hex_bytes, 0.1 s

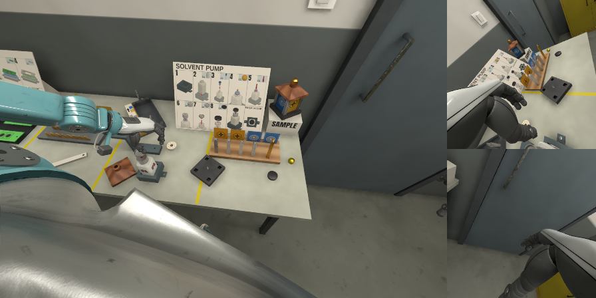R 603 475 187, 0 100 0, 63 0 78, 96, tips 15 -12 123, 24 105 124, 6 106 125. L -238 479 364, 2 100 2, -74 2 -67, 47, tips 15 -16 125, 24 -76 126, 6 -79 126. Base. Camera 677, 0 81 59, 100 0 0

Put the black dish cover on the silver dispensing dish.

8008008008008008000008008008008008008008008008008CF72582480080080070E800800800800800800800800800800800800
